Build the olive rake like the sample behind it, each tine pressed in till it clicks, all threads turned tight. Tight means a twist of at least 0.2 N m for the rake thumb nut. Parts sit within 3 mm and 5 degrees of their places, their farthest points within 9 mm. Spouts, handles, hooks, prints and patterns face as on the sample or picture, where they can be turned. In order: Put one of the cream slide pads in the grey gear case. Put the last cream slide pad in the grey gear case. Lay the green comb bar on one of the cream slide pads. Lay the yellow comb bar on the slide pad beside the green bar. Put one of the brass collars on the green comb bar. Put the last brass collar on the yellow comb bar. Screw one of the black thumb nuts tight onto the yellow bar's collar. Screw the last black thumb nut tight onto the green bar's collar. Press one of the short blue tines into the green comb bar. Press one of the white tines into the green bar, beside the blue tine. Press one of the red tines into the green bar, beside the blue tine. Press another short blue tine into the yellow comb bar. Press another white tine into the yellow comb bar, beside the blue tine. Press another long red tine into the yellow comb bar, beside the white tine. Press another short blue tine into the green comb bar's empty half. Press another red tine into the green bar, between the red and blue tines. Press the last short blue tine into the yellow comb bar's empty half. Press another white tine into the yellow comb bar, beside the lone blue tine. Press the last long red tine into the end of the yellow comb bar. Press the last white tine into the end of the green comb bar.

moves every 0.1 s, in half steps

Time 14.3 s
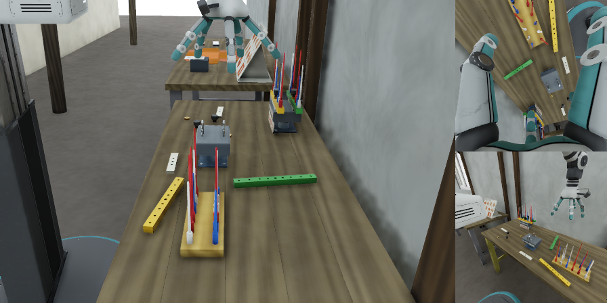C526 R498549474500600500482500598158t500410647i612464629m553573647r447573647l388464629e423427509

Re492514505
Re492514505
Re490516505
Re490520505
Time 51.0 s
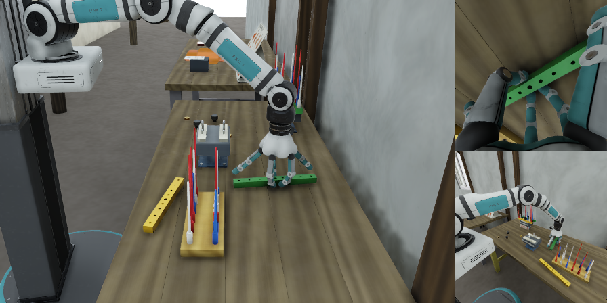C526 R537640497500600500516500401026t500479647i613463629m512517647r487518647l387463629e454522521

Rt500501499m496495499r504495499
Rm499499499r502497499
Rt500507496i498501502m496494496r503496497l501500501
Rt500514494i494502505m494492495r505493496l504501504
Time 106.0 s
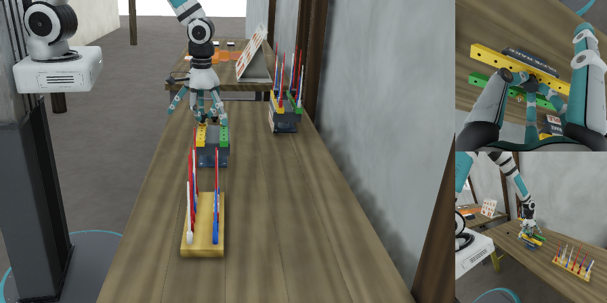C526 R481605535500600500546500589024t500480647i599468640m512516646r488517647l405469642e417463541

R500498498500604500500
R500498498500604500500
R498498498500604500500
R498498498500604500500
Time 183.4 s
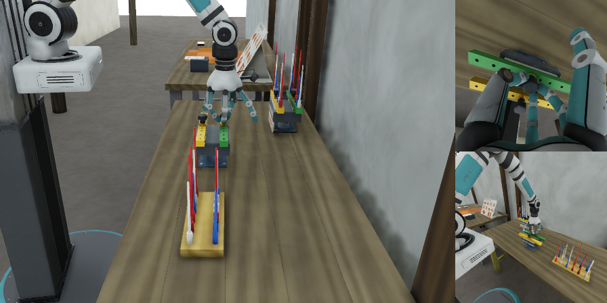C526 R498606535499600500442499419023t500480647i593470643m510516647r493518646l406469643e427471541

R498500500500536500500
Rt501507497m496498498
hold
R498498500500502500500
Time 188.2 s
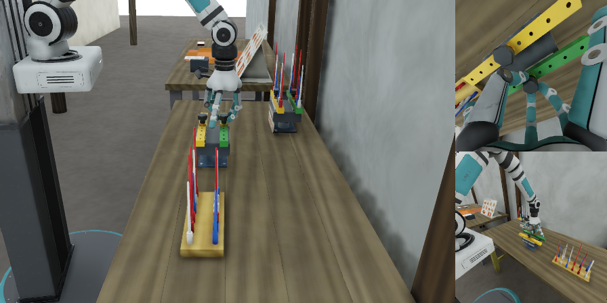C526 R498606536500600500600500504024t500480647i613464629m512515647r488517647l388464630e427471541

R498498498500570500500i494502505l506502505
R498498500500582500500t500504499i494502505m495498498r500497499l506502505
R498498498500578500500i494502505m493499498r499495499l506502504
R498498496500562500500t500504498i494502504m492500498r498493498l506502504
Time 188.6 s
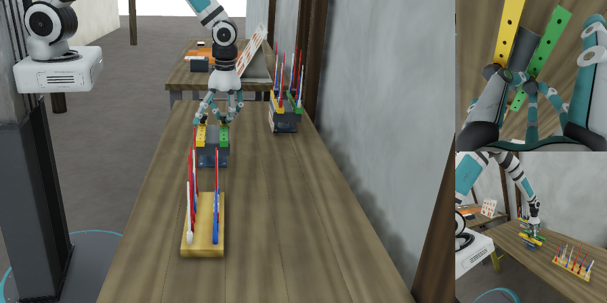C526 R498606536500600500587500451023t500481647i606466634m513514647r491519646l395466635e427471541

R498498496500536500500t500505498i494502504r497492498l506502504
Ri494502504r497491498
Ri495501503m494498498l504501503
Ri495501503r501495498l504501503
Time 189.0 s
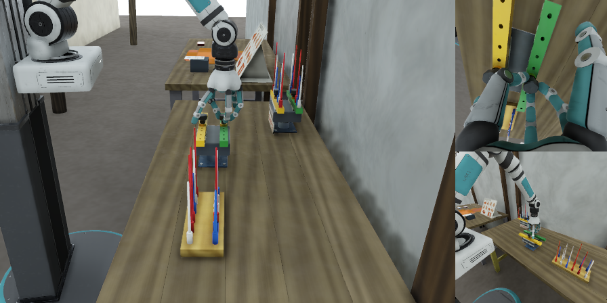C526 R498606536500600500578500438023t500481647i599468639m512515647r487516646l401468639e427471541

R498498498500504500500i496501503l504502503
R498498498500526500500i497501502m493498497l505502503
R498498498500552500500i497501502
R498498498500574500500
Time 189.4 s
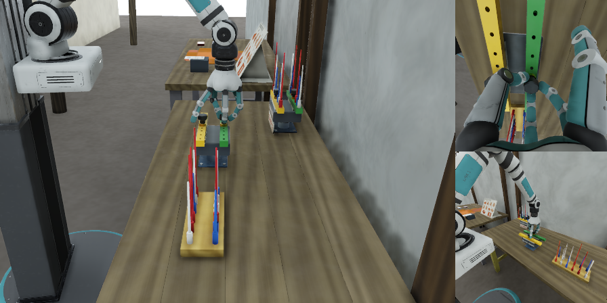C526 R498606536500600500559500419023t500481647i595469642m515513647r488517646l406470643e427471541

R498498498500584500500i498501501m491500497
R498500498500578500500
R494500499500564500500
R494498499500538500500t501505497m494499498r497491497
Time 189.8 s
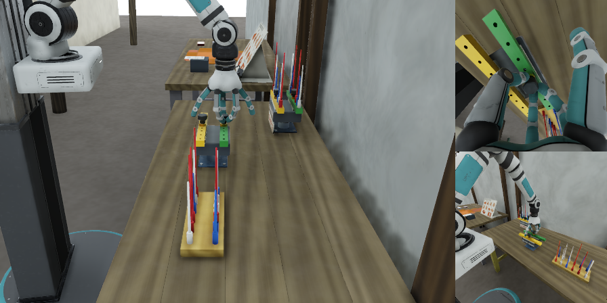C526 R498606535500600500511500401023t500481647i593470643m511515646r492519646l407470643e427471541

hold
hold
hold
R496498500500526500500t501505497r500495498
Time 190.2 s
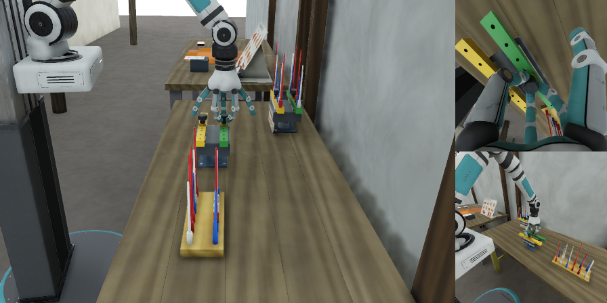C526 R498606535500600500506500400023t500481646i593470643m512515646r487516646l407470643e427471541

R496498500500552500500
R498498500500572500500
R498500498500584500500
R496500498500578500500
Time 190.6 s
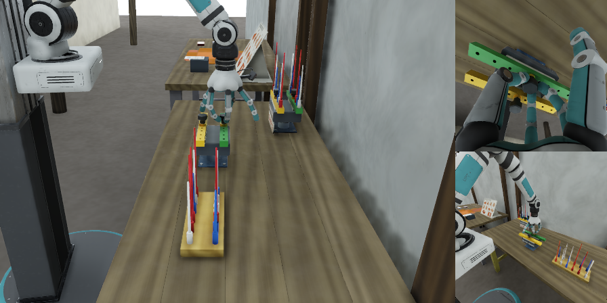C526 R498606535500600500459500409024t500481646i593470643m513514646r488518646l407470643e427471541

R494498501500564500500
R496498500500536500500t501504499i501500500m495498499
R498500500500512500500t501503499i503499499r502497499l498499499
Rt501504499m493498498l497499498
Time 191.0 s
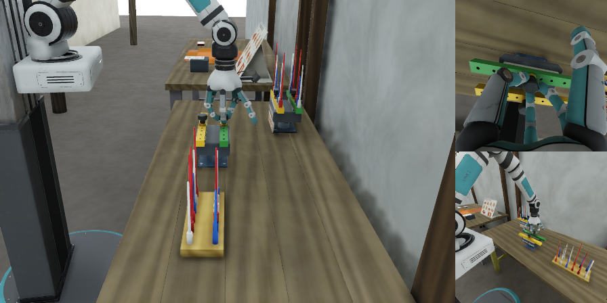C526 R498606535500600500434500425023t500481646i596469642m513515647r487516646l405469642e427471541

Rt501504498m492498497l498499499
R496500500500504500500t501505498i499500500r503497499
R496500500500524500500t501504498r503497498l501500501
R498500500502548500500t501504498i498500501l502501501
R498500498502568500500t501504498
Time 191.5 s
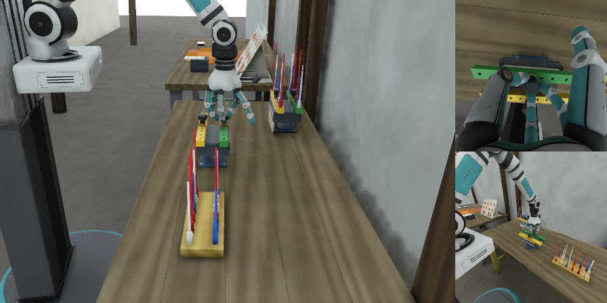C526 R498606535500600500422500438023t500481646i595469642m514514647r489517646l405469642e427471541

R496500498500580500500
R496500500500574500500t501505498i499501500r500493498
R496498502500560500500
R498498502500534500500t501505498r495492499
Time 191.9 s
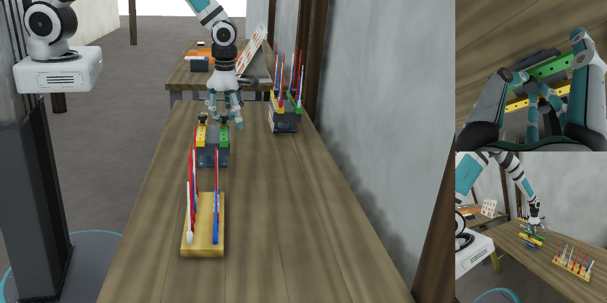C526 R498606535500600500401500485023t500480647i593470643m511515647r492518646l406470643e427471541

R500498502500512500500
hold
R498500500t501505497r502497498
Rt501504498m495498498r502498499
R498498500500496500500t500501500m498499500r501500500
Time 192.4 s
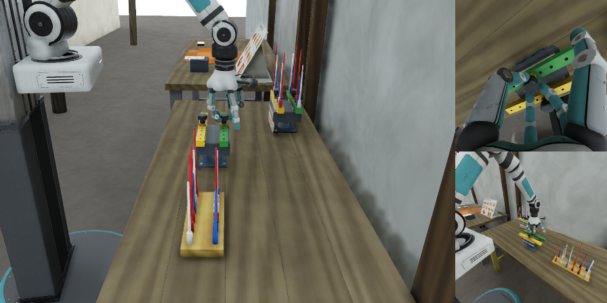C526 R498606535500600500400500490023t500481646i593470643m512516647r487515646l406470643e427471541

R498498500500490500500t500499500m500501500r499500500
R498500500500468500500r499500500
R498500498500444500500t500499500m500501500r499501500
R498498498500422500500t500499500r499502500
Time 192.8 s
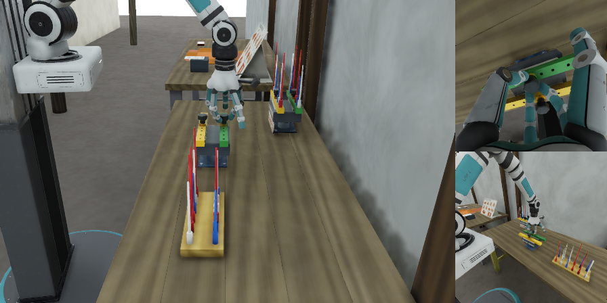C526 R498606536500600500404500473026t500479647i593470643m513517647r486515646l406470643e427471541

R498498498502408500500t500497500m502502500r498503500
R498498500502402500500t500496500m503503500r498504500
R500498500500402500500m503503499r499502500
R500498498500402500500t500499500i506498496r500501500l494498496
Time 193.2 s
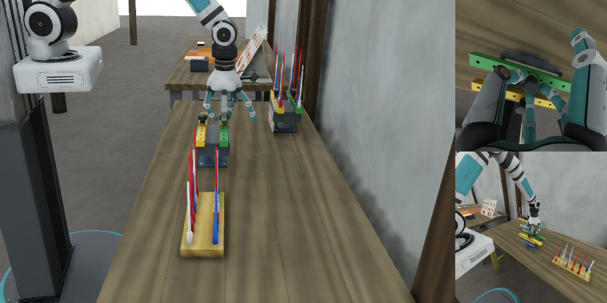C526 R498606536500600500451500413034t500475647i593470643m515520647r484519646l406470643e427471541

R498498498500400500500i513496492m500501499r501501500l489496493
R498498498500400500500i514495491l488496492
R498498500500400500500i509497494r501501500l490497493
R498498500500400500500i508497494l492497493
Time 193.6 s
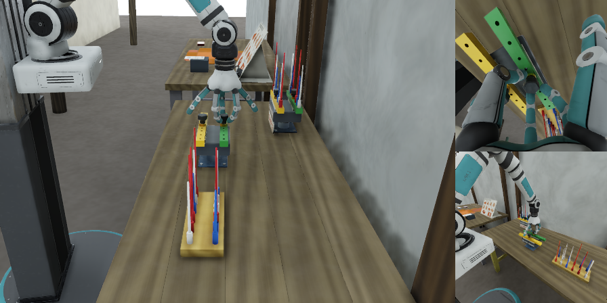C526 R498606535500600499525500403034t500475647i607465634m515521646r485520646l394466635e427471541

R498498498500402500500l494498495
R498500498502402500500i504499496l496498496
R498500498502400500500
R500498498500400500500l499500499
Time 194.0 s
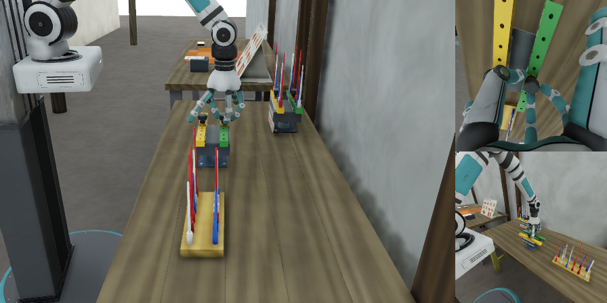C526 R498606535500600500579500439034t500475647i611464630m515521646r485520646l389464630e427471541

R500498500500404500500
R498498500500416500500l499500500
R498498498500434500500
R498498498500462500500
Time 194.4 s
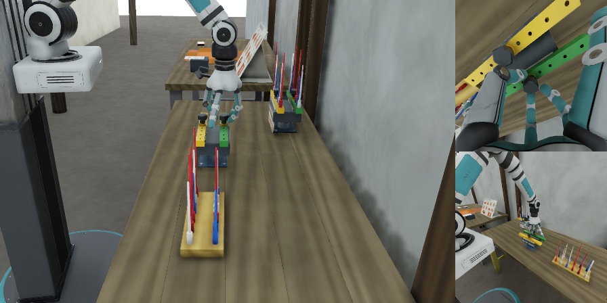C526 R498606535500600500600500507034t500475647i612464629m515521646r485520646l387463629e427471541

hold
hold
R498498500500496500500t500502500m500499500r501499500
R498498500500492500500t500506500m498497500r503497500
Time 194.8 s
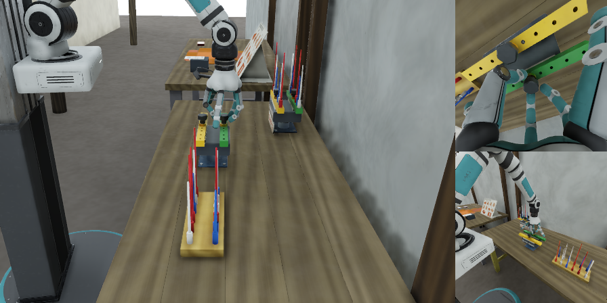C526 R498606535500600500599500514033t500476647i612464629m515521646r485520646l387463629e427471541

hold
Rt500506500m497497500r503496500
Rt500502499m497496500r503496500
R498498498500504500500t500500499r500501500
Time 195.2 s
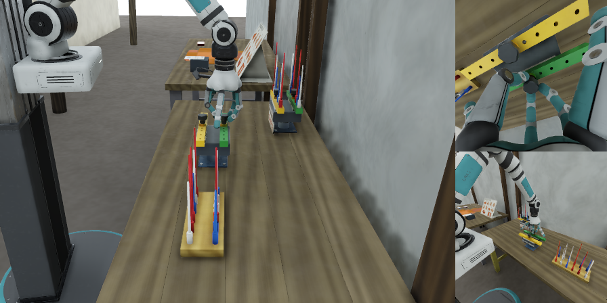C526 R498606535500600500599500516025t500480647i612464629m512517646r487517647l387463629e427471541

R500500498500526500500m497496500r500501499
R498500498500552500500t500505498i500500501m499499499r502496498
R498498498500572498500t500508497i498501502m497498498r504494498l504501503
R498498498500584498500t500508497i494502505l506502506
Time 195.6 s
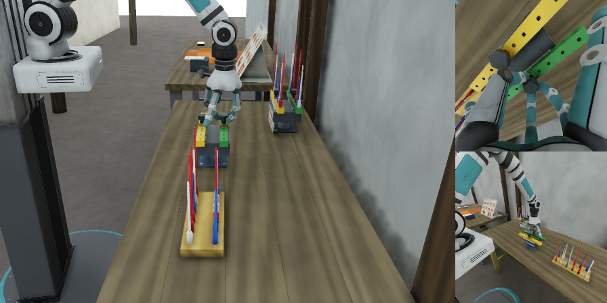C526 R498606535500600500598500481024t500480647i612464630m515515647r489518647l388464630e427470541

R500498500500578500500t500505498i494502505m494500498r501495498l506502505
R500500500500564500500t500506498i494502505m492500498r499493498l506502505
R498500498500536500500t500505498i494501504m496500498r497492498l506502504
R496498498500512500500i494501504m498499499r496492498l505502504
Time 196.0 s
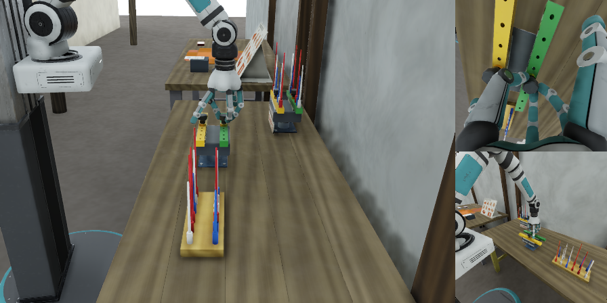C526 R498606536500600500580500440023t500481647i605466636m511516646r493519647l396466636e427471541

Rt500506497i495501504r495491498l505502503
Rt501507497i496502503m498498499r495490498l505502503
R498498498500504500500t501507497i495502504l505501503
R498498498500524500500t501507497i495502503l505501503
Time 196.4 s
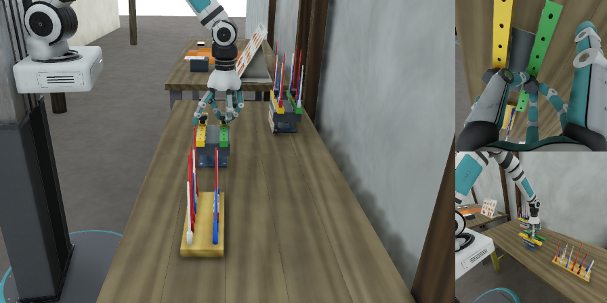C526 R498606535500600500579500438024t500481647i599468640m512516646r491519647l402468640e427471541

R498500498500548500500t501507497i495501503
R500498500500570500500t501506497m495498498r501493497
R500498500500582500500
R500500500500576498500t501506497i498501501m491501498l501501501
